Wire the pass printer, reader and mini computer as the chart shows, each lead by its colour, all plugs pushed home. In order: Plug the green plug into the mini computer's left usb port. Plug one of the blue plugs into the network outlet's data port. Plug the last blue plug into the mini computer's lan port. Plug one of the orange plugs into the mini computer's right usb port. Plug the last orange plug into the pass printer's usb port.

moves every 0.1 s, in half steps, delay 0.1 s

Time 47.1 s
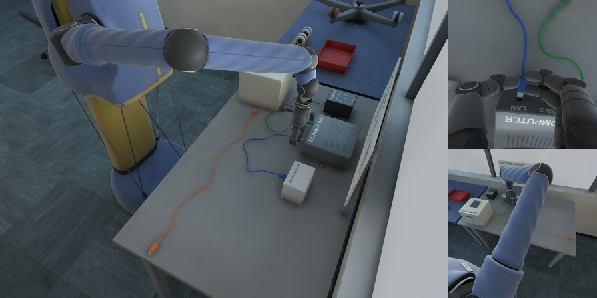C547 R571735478499600503541498591007t500484658i515511660m485514660e472612446

R510498495
R508498497
R506498500
hold
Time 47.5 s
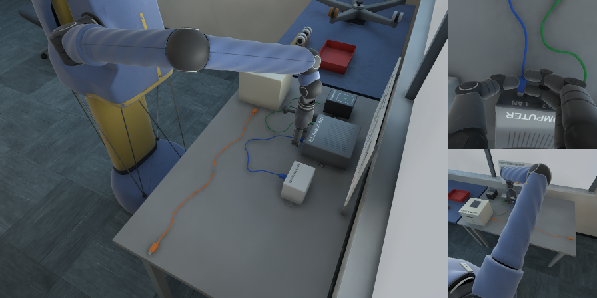C547 R573735476499600503541498591007t500484658i515511660m485514660e473613447

R501498501i500491495m500488494
hold
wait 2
R503498500
R506498500
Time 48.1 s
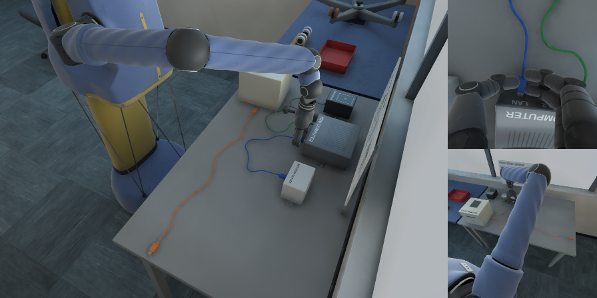C547 R573735476499600503541498591007t500484658i515511660m485514660e473613448

R507498498
R507498498500500503500
R508496497
R511498497
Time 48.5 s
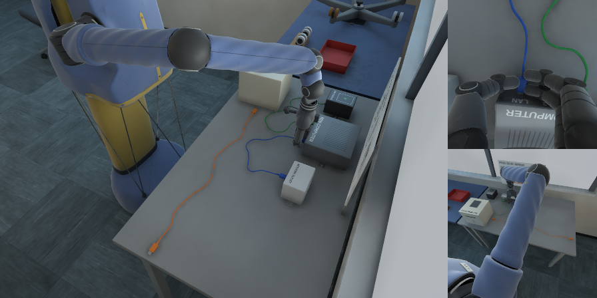C547 R574735476498600503541498591007t500484658i515511660m485514660e474613449

R510498495
R510498495
R510498495
R510498495
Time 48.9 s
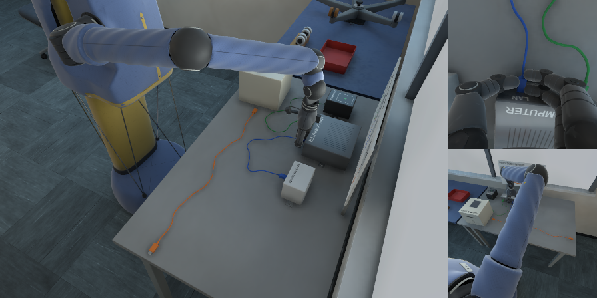C547 R575735475498600503541498591007t500484658i515511660m485514660e475614450

hold
R500498503
hold
hold
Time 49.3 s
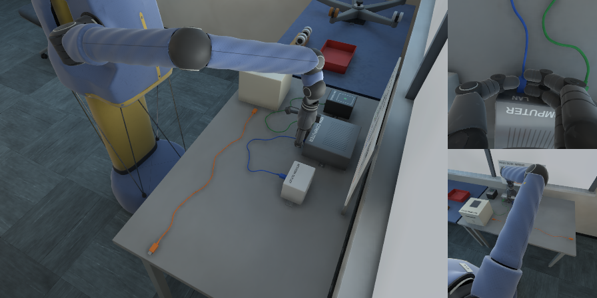C547 R575735475498600503540498591007t500483658i515511660m485514660e475614450

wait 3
R499498501
R497498503
hold
R497498503
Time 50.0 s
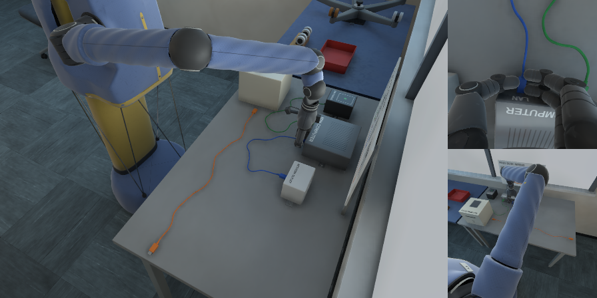C547 R575735475498600503541498591007t500483658i515511660m485514660e475614449

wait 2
R496496504t500511494i500493496m500490495
R496494504t500503497i500501498m500498497
R494492503t500494501i500509500m500507499
R493486504t500491502i500511500m500510500
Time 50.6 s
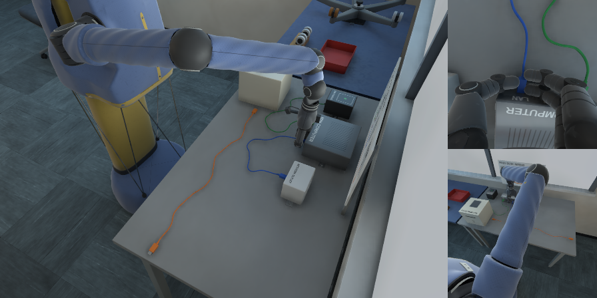C547 R575735475498600503541498591010t500482658i515513659m485516660e474613449

R488468508t500490502i500512501m500510500
R485456508t500495500i500507501m500506501
R485460505500502500500i500503501m500502500
R481472496500504500500
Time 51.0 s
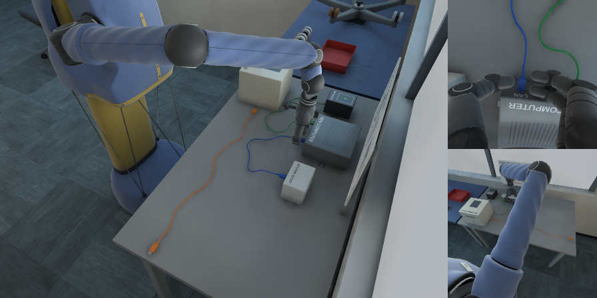C547 R572728476498600503541498591028t500474659i515524660m485525660e472610448

R458480475500512500500
R430478449500522500500e444486428
R408482428499530499500e423486409
R398488419499534499500e413494403
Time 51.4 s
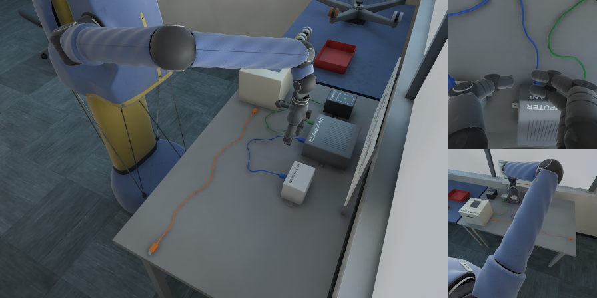C547 R562724469499600503551498586028t500474659i515524660m485525660e464606439

R395496416500534500500e407504403
R398500413500534500500e405506408
R398502413500536500500e404510416
R398500413499536501500e401512421
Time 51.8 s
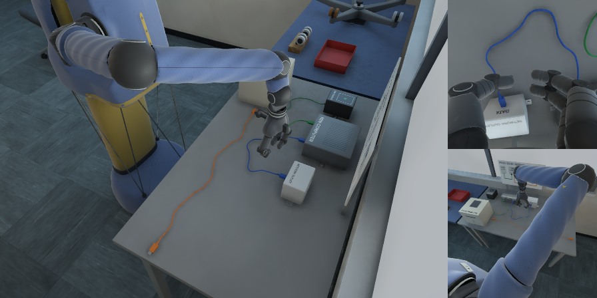C547 R540724452501600502571498571028t500474659i515524660m485525660e444605418

R398500413499536501500e398512427
R398500413497534500500e396512433
R395500413497536500500e393512439
R397500414499536501500e391512444
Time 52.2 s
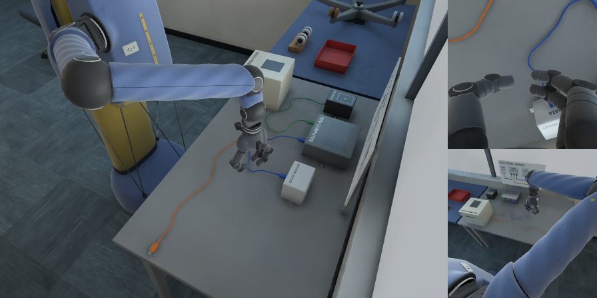C547 R515725431503600500588498547028t500474659i515524660m485525660e415607400

R399502414499536501500e391514450
R399502414497534500500e391518456
R398500413497534500500e388518461
R397500414499534501500e388518467
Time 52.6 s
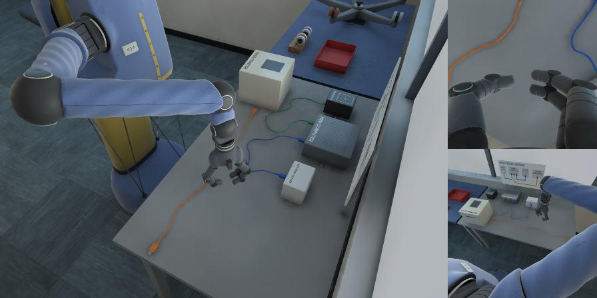C547 R493726413503600499597497523028t500474659i515524660m485525660e390610390

R398500413499536501500e392520473
R398500413497536500500e395522478
R398500413496536502500e392524481
R397500414496536502500e395526487
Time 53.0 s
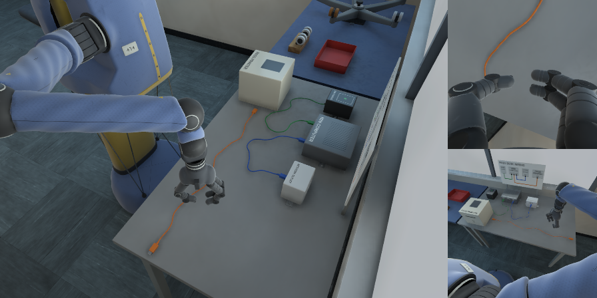C547 R472726395503600497600497497028t500474659i515524660m485525660e366614386

R398502416499534501500e399528491
R398504413499534501500e401530495
R399510414496536502500e407534498
R405518420496534502500e419532501
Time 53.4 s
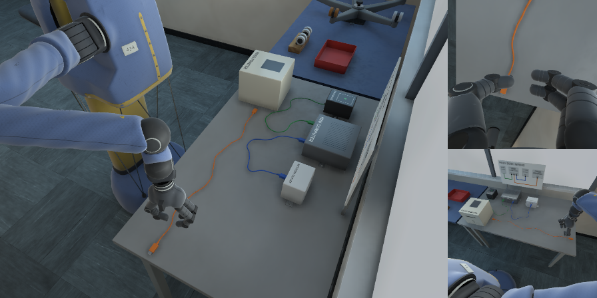C547 R453728379502600496597497476028t500474659i515524660m485525660e349618385

R430522443497524503500e445528500
R459524467497514503500e473520500
R484524488
R497524497497502500500
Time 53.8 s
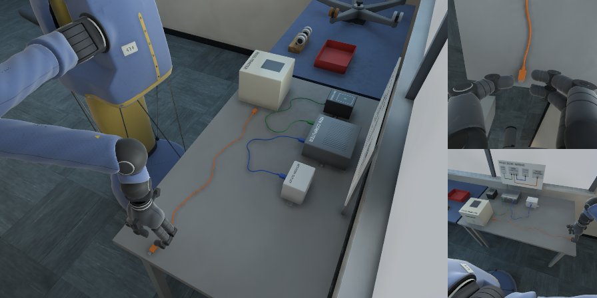C547 R440733368500600495592498461028t500474659i515524660m485525660e337623386

R499526501
R499528501
R500520503500500500500
R502508504
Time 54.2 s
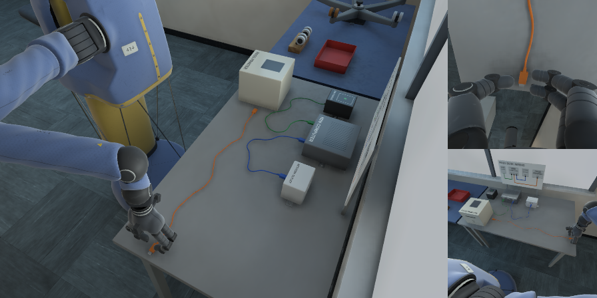C547 R439739368500600494592498460028t500474659i515524660m485525660e336626385

hold
hold
hold
R503504503500506500500
R504514504499510499500
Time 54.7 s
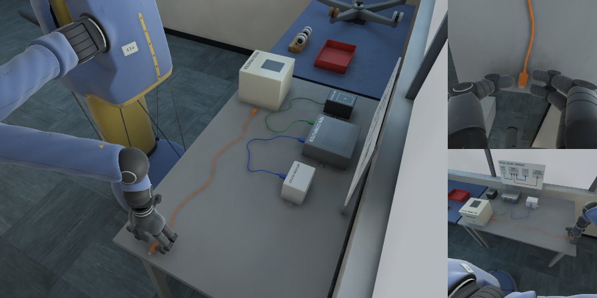C547 R440740368500600494592498460028t500474659i515524660m485525660e337626385

R503518503
R500514503
R499510501
R500506503
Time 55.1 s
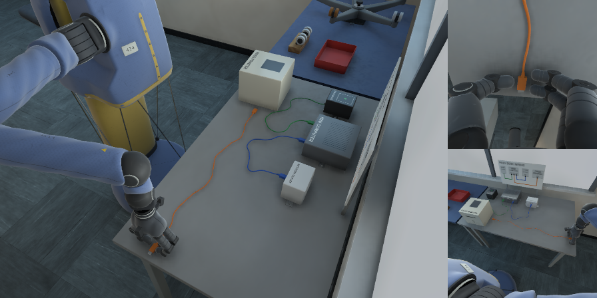C547 R440744368500600494590497456028t500474659i515524660m485525660e338628385

hold
hold
hold
R500500503t500506500i500495500m500495500
R500502503
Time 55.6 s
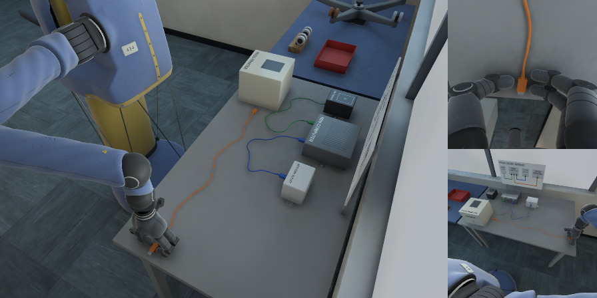C547 R440745368500600494590497456028t500474659i515524660m485525660e338628384

R497504503i500495500m500495500
R497504503t500503500i500496500m500495500
R499506501i500496500m500495500
Rt500502501i500496501m500495500
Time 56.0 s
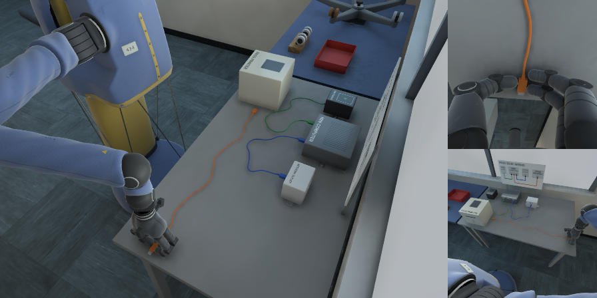C547 R440745368500600494590497456016t500480658i515518659m485518660e338628384

Rt500502501i500496501m500495500
R500506503t500497501i500497501m500501500
R500506503500500500500t500497501i500496501
Ri500496501
